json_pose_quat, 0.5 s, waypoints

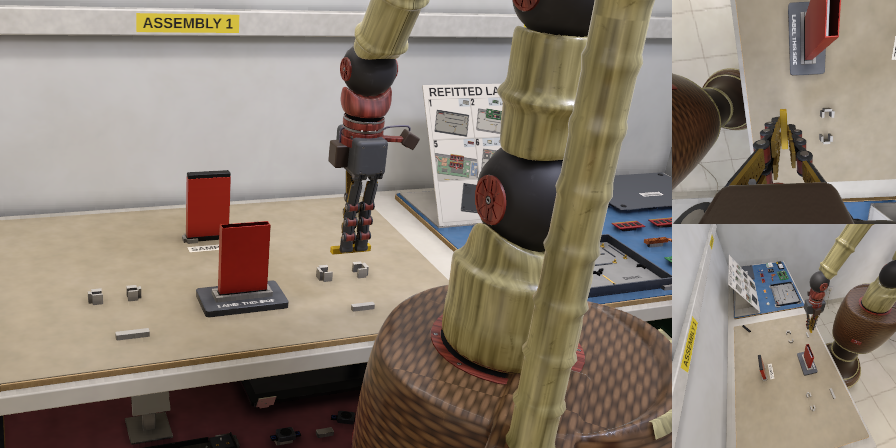R 335 -283 142, 1 0 -100, 68 -73 1, 10. Base. Camera -62 896 705, 31 -86 -40, -92 -37 8
{"arm": {"position": [0.335, -0.283, 0.142], "rotation": [0.002, 0.931, 0.366, 0.002], "gripper": 0.010}, "base": [0.000, 0.000, 0.000]}

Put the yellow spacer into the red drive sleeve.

{"arm": {"position": [0.446, -0.238, 0.201], "rotation": [0.002, 0.931, 0.366, 0.000], "gripper": 0.008}}
